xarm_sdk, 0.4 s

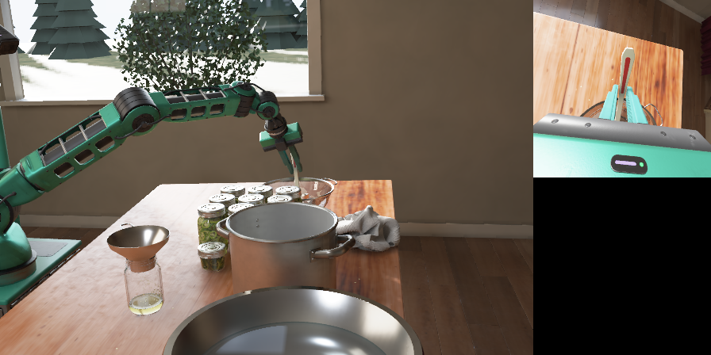R 995 483 112, 23 47 -85, 97 -1 26, 19. Camera 1253 -1371 622, -18 94 -28, 98 18 -4
arm.set_servo_cartesian([995.5, 483.1, 112.0, 163.1, -27.3, 97.3])
arm.set_gripper_position(125)

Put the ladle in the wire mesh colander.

arm.set_servo_cartesian([998.4, 487.8, 104.9, 163.0, -27.9, 97.3])
arm.set_gripper_position(1)
